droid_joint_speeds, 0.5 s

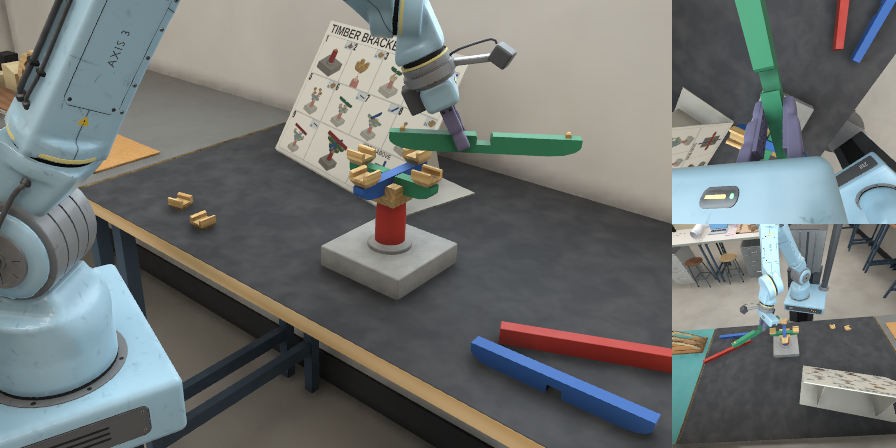R joints 39 26 46 105 142 -53 87, 591 -89 1048, 37 -28 -89, -61 -79 0, 17. Torso joints 491. Base. Camera 14 -752 1352, 45 77 -45, 86 -50 0

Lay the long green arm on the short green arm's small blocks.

[-0.57, -0.13, -0.27, 0.01, 0.30, -0.50, 1.03, 0.87, 0.000, 0.000, 0.000, 0.000]
